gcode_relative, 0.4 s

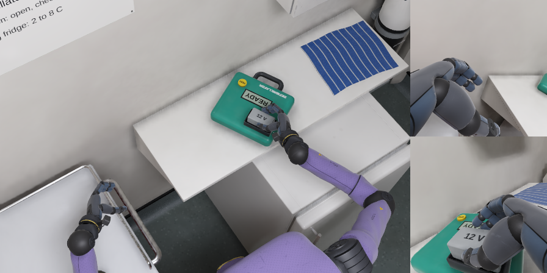R 611 -416 1004, 75 37 -54, 52 -84 15, 39, tips 17 13 106, 26 67 107, 7 67 107. L 601 150 1065, 1 -82 -58, -100 0 -1, 65, tips 16 0 106, 26 -80 107, 7 -80 107. Camera -53 322 2676, 38 -28 -88, -55 -83 3

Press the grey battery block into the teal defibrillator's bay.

T1 G91 G1 X-0.1 Y-0.7 Z-10.3 A0.0 B0.0 C0.0 S23.9
T2 G91 G1 X0.0 Y0.0 Z0.0 A0.0 B0.0 C0.0 S65.1
